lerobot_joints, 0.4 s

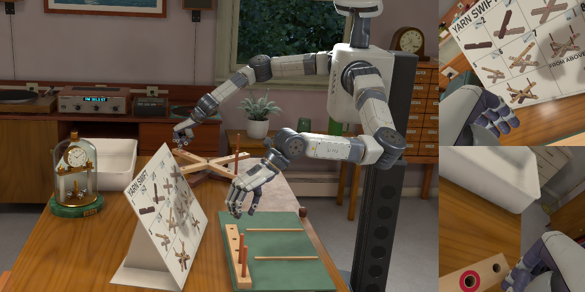R joints 81 18 -110 63 -127 51 -103, 717 -115 61, 0 0 -100, 99 -16 0, 0, tips 21 44 81, 17 47 124, 7 44 75, -10 40 66, -23 38 60. L joints -9 66 26 78 64 -59 -4, 466 701 158, 4 4 -100, -95 -32 -5, 30, tips 15 -25 124, 21 -69 125, 4 -69 126, -12 -70 122, -28 -72 109. Torso joints 742. Base. Camera 509 1983 747, 2 -95 -30, -100 -4 5
{"right_j1.pos": 81.2, "right_j2.pos": 17.7, "right_j3.pos": -110.1, "right_j4.pos": 63.0, "right_j5.pos": -127.2, "right_j6.pos": 50.5, "right_j7.pos": -102.5, "right_grip.pos": 0, "right_thumb_x.pos": 21.0, "right_thumb_y.pos": 44.1, "right_thumb_z.pos": 80.5, "right_index_x.pos": 17.4, "right_index_y.pos": 46.7, "right_index_z.pos": 124.2, "right_middle_x.pos": 6.6, "right_middle_y.pos": 43.9, "right_middle_z.pos": 74.5, "right_ring_x.pos": -10.2, "right_ring_y.pos": 40.1, "right_ring_z.pos": 66.2, "right_little_x.pos": -22.6, "right_little_y.pos": 38.4, "right_little_z.pos": 59.5, "left_j1.pos": -9.5, "left_j2.pos": 65.5, "left_j3.pos": 25.9, "left_j4.pos": 77.9, "left_j5.pos": 63.5, "left_j6.pos": -58.7, "left_j7.pos": -3.7, "left_grip.pos": 31, "left_thumb_x.pos": 15.0, "left_thumb_y.pos": -24.7, "left_thumb_z.pos": 124.2, "left_index_x.pos": 21.1, "left_index_y.pos": -69.3, "left_index_z.pos": 125.4, "left_middle_x.pos": 3.8, "left_middle_y.pos": -69.3, "left_middle_z.pos": 125.5, "left_ring_x.pos": -12.4, "left_ring_y.pos": -69.5, "left_ring_z.pos": 121.7, "left_little_x.pos": -27.7, "left_little_y.pos": -71.9, "left_little_z.pos": 108.8, "t1.pos": 742.1, "forward.pos": 0.0, "left.pos": 0.0, "turn_left.pos": 0.0}

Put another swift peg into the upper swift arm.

{"right_j1.pos": 81.2, "right_j2.pos": 17.8, "right_j3.pos": -110.1, "right_j4.pos": 63.2, "right_j5.pos": -127.3, "right_j6.pos": 50.6, "right_j7.pos": -102.4, "right_grip.pos": 0, "right_thumb_x.pos": 20.5, "right_thumb_y.pos": 43.7, "right_thumb_z.pos": 80.3, "right_index_x.pos": 16.9, "right_index_y.pos": 48.4, "right_index_z.pos": 125.0, "right_middle_x.pos": 6.6, "right_middle_y.pos": 43.9, "right_middle_z.pos": 74.4, "right_ring_x.pos": -10.2, "right_ring_y.pos": 40.1, "right_ring_z.pos": 66.1, "right_little_x.pos": -22.3, "right_little_y.pos": 38.2, "right_little_z.pos": 60.2, "left_j1.pos": -2.6, "left_j2.pos": 66.3, "left_j3.pos": 20.1, "left_j4.pos": 66.8, "left_j5.pos": 66.6, "left_j6.pos": -54.9, "left_j7.pos": -11.3, "left_grip.pos": 31, "left_thumb_x.pos": 15.2, "left_thumb_y.pos": -24.5, "left_thumb_z.pos": 124.3, "left_index_x.pos": 21.1, "left_index_y.pos": -69.3, "left_index_z.pos": 125.4, "left_middle_x.pos": 3.8, "left_middle_y.pos": -69.4, "left_middle_z.pos": 125.5, "left_ring_x.pos": -12.4, "left_ring_y.pos": -69.6, "left_ring_z.pos": 121.7, "left_little_x.pos": -27.7, "left_little_y.pos": -72.1, "left_little_z.pos": 108.8, "t1.pos": 742.1, "forward.pos": 0.0, "left.pos": -0.1, "turn_left.pos": 0.0}
